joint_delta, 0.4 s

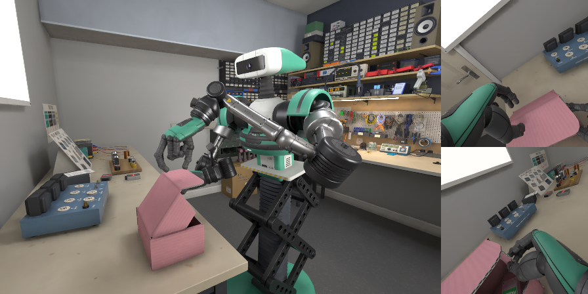R joints 35 12 -65 109 -43 -105 150, 507 -19 106, 89 19 -41, 21 -98 1, 0, tips 15 37 124, 25 53 126, 7 51 125, -10 43 56, -22 42 51. L joints 70 38 -48 116 46 -94 52, 529 92 227, 6 -8 -99, -99 9 -7, 40, tips 15 -20 124, 24 -74 126, 7 -74 125, -10 -40 66, -22 -39 59. Torso joints 232. Base. Camera 773 605 371, -61 -78 -17, -79 61 -1

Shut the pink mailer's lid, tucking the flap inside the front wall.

R500501500499504504498500t501517494i496489495m499493497r500500500l500500500 L486481448498457511486499t500500500i500500500m500500500r500500500l500499499 B500500500
